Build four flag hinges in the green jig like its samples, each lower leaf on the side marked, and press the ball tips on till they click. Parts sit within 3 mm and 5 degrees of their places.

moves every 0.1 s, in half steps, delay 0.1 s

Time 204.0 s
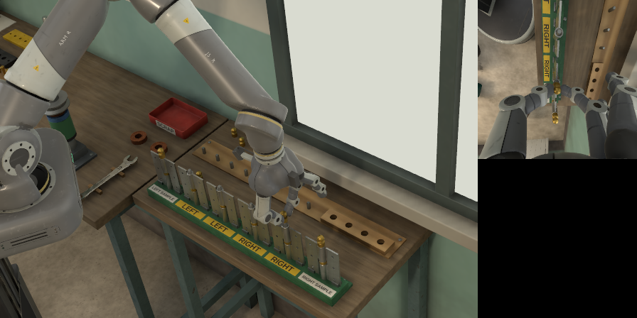C541 R485802543505600506567492574008t500483674i530597676m500514677r470594676e418668579

R498510499
R500508500
R500508500
R500500500
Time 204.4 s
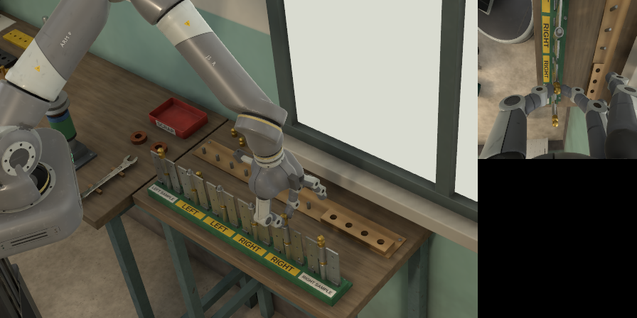C541 R485804543506600506567492574008t500483674i530597676m500514677r470594676e419669579

hold
hold
hold
hold
hold
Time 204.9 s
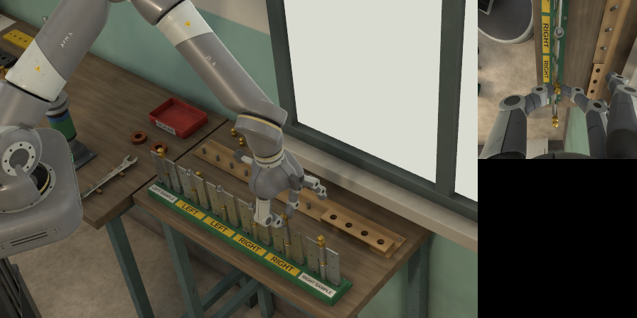C541 R485804543506600506567492574008t500483674i530597676m500514677r470594676e419669579

hold
R498506499
R498512499
R498518499
R497522501t500533482i500499500
R496524501
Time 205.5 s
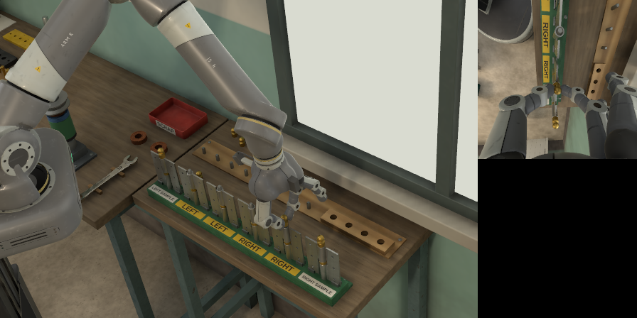C541 R485806543506600506567491574008t500483674i530597676m500514677r470594676e420670579

R496522501
R496522501i500499500
hold
hold
R497508501t500517492m500471485
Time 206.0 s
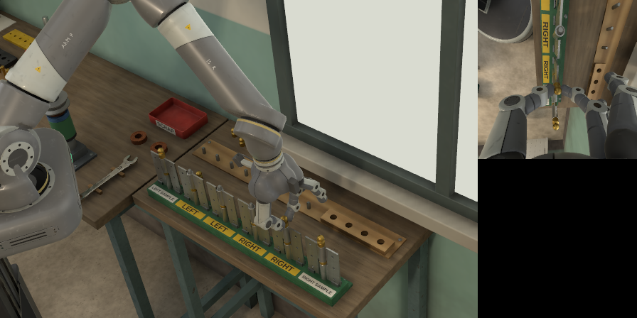C541 R485806543507600506567491574008t500484674i530595676m500514677r470594676e420670579

R499496502t500500501i500501500m500499500
R501494503t500499500m500501500
Rt500498500m500502500
R500496500t500497499m500502499
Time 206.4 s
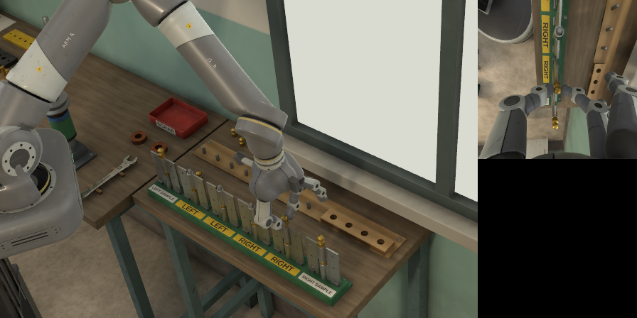C541 R485805543506600506567492574012t500481675i530596676m500517678r470594676e420670579

R500492500t500494500i500508496m500506500r500509496
R500480500t500492501i500517490m500507500r500519490
R497470501t500495501i500517490r500520488
R493472508i500516489r500516489
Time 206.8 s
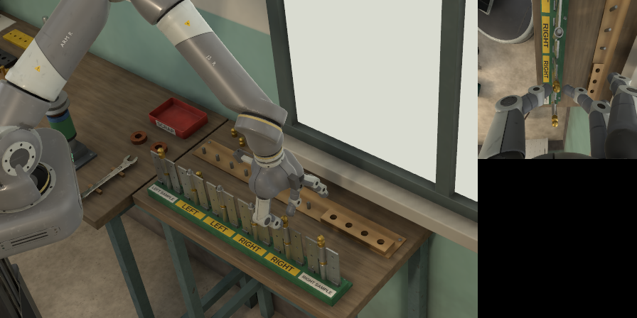C541 R485803543506600506567492574022t500476675i530603672m500522678r470603672e419669579

R484478522t500499501i500513490r500513490
R468484544501496503500i500510492r500509493
R454488565503494503500i500507495
R446492577502490505500r500503498
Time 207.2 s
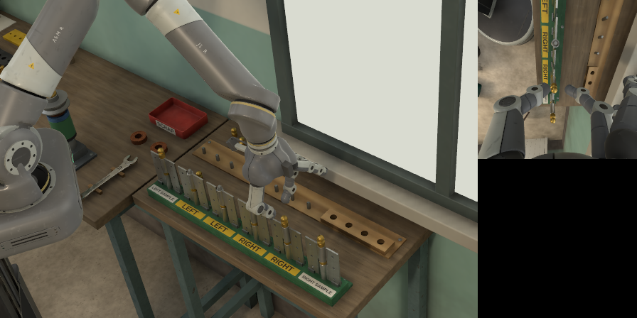C541 R481798549505600507566492575028t500473676i530621660m500525678r470622659e412664580

R441494579504488508500
R442498582506488508500
R442502583506486508500
R442504583506486508500
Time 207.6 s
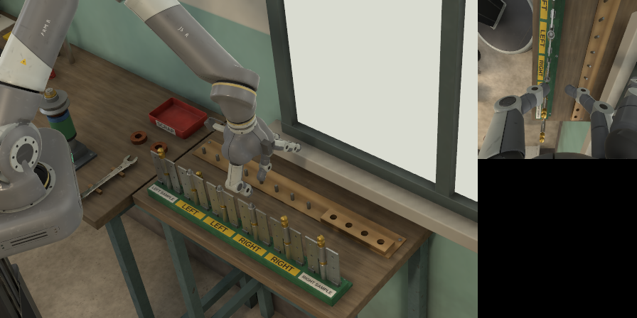C541 R468796566500600510560492580028t500473676i530624657m500525678r470624658e401659584

R440506581504486508500r500502498
R440510581504486508500
R442514583506486508500
R444518582505486510500
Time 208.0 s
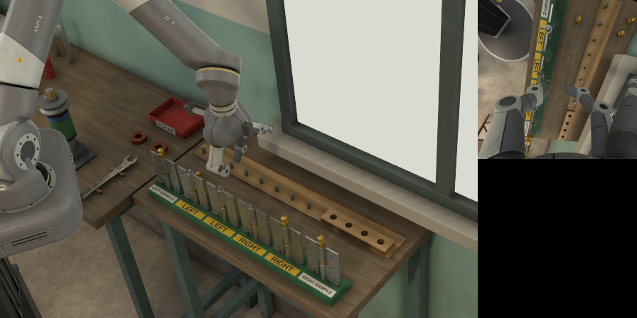C541 R455798585493599512551493586028t500473676i530624657m500525678r470623659e392658588

R445522580505488510500r500503497
R443530578504488508500
R446536577504486508500
R449546573506486508500
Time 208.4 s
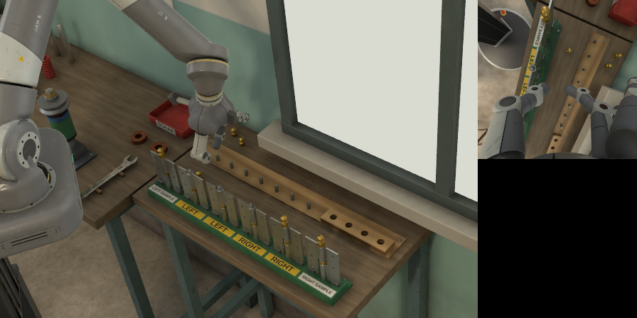C541 R442803603486598514543494590028t500473676i530624657m500525678r470623659e388660593

R454558567506486508500
R462570555504488508500
R471576541502492507500e514560539
R483570524503496503500
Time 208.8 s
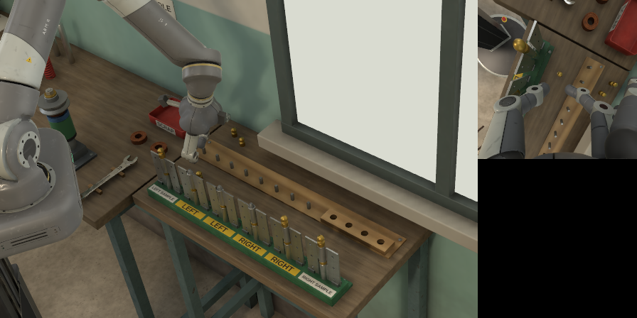C541 R431816618478596514533494594028t500473676i530624657m500525678r470622659e389669600

R492558510502498501500
R500540500
R502524501
R500510500
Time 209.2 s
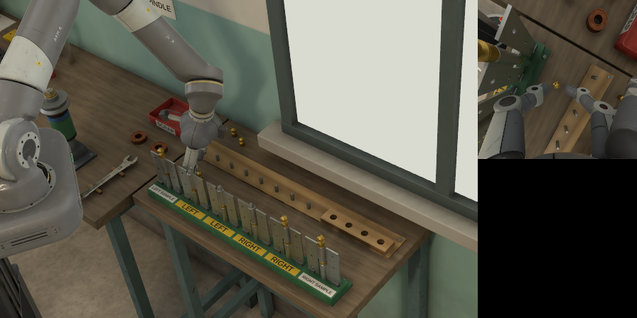C541 R429829622476596514531494595028t500473676i530624657m500525678r470622659e392680606

hold
hold
R501500498
hold
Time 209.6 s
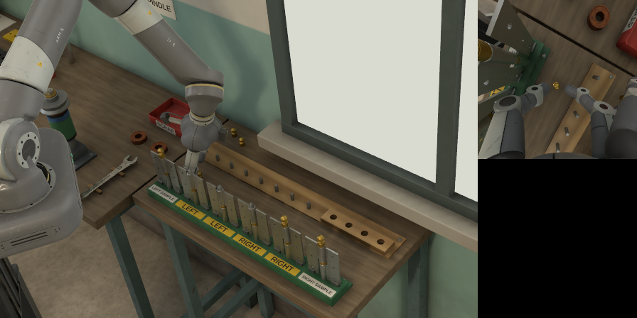C541 R429830622476596514531494595028t500473676i530624657m500525678r470622659e392681606

hold
hold
R500512500
R500524500500498500500
R500528500
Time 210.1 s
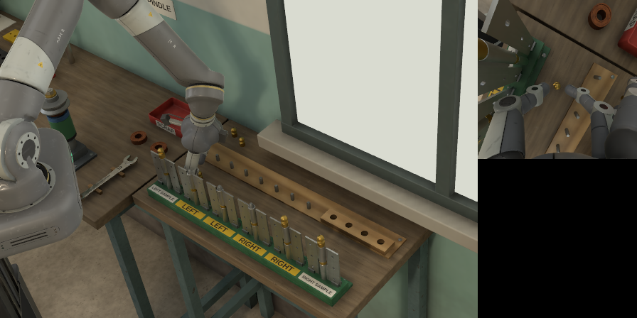C541 R429832622476596514531494595028t500473676i530624657m500525678r470622659e393681606

R502524501502500501500t500504500m500497500r500502498
R503518499t500505500m500496500
R501512498t500505500
R500506500t500505500m500496500
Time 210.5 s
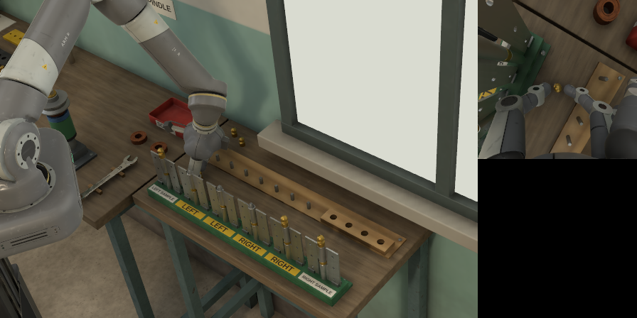C541 R429837622475596515531493595022t500477676i530624657m500522678r470622660e395686607

R499504502t500505500m500496500
R500502500t500505500m500496500
Rt500505500m500496500
Rt500501500m500499500
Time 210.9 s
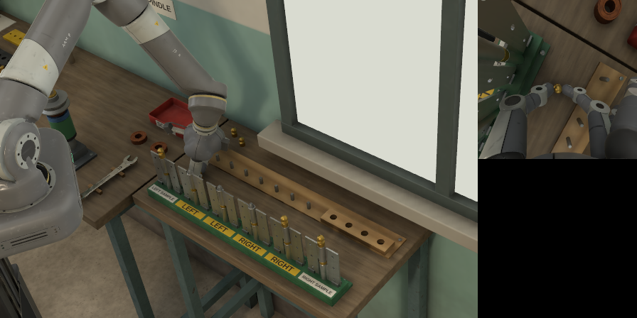C541 R429838622475596515531493595014t500482676i530624657m500518678r470621660e396687608

Rt500513494i500497502m500479491r500501499
R500496500t500526486i500494505m500460477r500498502
R500478500t500536478i500493506m500449464r500494505
R500452500i500492506r500492506
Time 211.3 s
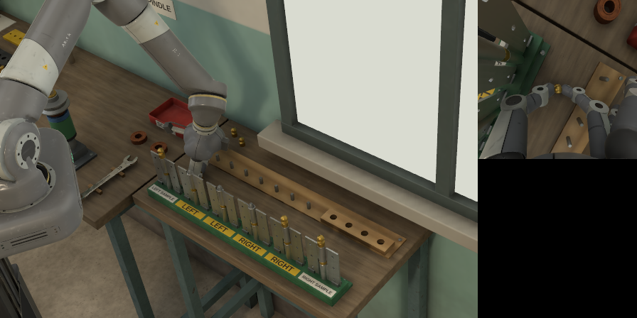C541 R429837622475596515531493595009t500484675i530620660m500516677r470619662e396686607

R499426497t500534480i500492506m500449465r500492506
R500408494i500492506r500493505
R500400487i500492505r500493504
R501400479i500492505
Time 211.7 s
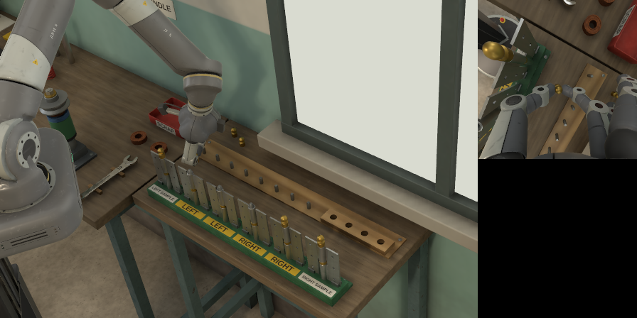C541 R429820621476596515531493595008t500485674i530611668m500516677r470610668e391674603

R502404469i500492505r500495503e465434460
R502410458t500533481i500492505m500449464r500493504
R503426437
R502448420
